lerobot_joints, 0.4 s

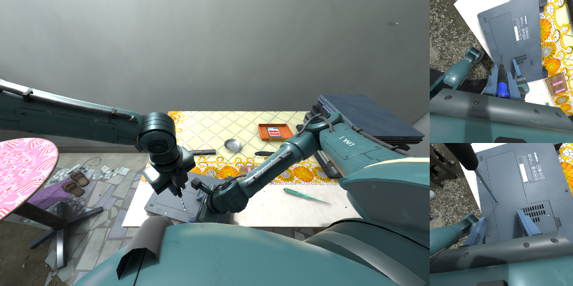R joints 69 39 -118 128 17 -50 62, 316 -34 39, 34 47 -82, 82 -57 1, 66. L joints 112 11 -114 115 102 -64 122, 332 1 189, 1 0 -100, 43 -90 0, 17. Torso joints 383. Base. Head -20 45. Camera 105 -28 574, 67 -24 -71, -34 -94 0
{"right_j1.pos": 69.2, "right_j2.pos": 38.5, "right_j3.pos": -117.8, "right_j4.pos": 127.9, "right_j5.pos": 17.1, "right_j6.pos": -49.8, "right_j7.pos": 62.2, "right_grip.pos": 60, "left_j1.pos": 111.8, "left_j2.pos": 11.3, "left_j3.pos": -114.4, "left_j4.pos": 114.7, "left_j5.pos": 102.1, "left_j6.pos": -64.1, "left_j7.pos": 121.5, "left_grip.pos": 15, "t1.pos": 383.2, "forward.pos": 0.0, "left.pos": 0.0, "turn_left.pos": 0.0, "pan.pos": -20.1, "tilt.pos": 44.9}

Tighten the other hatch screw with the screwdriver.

{"right_j1.pos": 69.1, "right_j2.pos": 38.2, "right_j3.pos": -117.9, "right_j4.pos": 127.7, "right_j5.pos": 17.1, "right_j6.pos": -50.4, "right_j7.pos": 62.2, "right_grip.pos": 60, "left_j1.pos": 108.3, "left_j2.pos": 13.5, "left_j3.pos": -112.0, "left_j4.pos": 115.1, "left_j5.pos": 99.4, "left_j6.pos": -67.4, "left_j7.pos": 64.0, "left_grip.pos": 0, "t1.pos": 381.8, "forward.pos": -0.1, "left.pos": -0.1, "turn_left.pos": 0.0, "pan.pos": -20.1, "tilt.pos": 44.9}
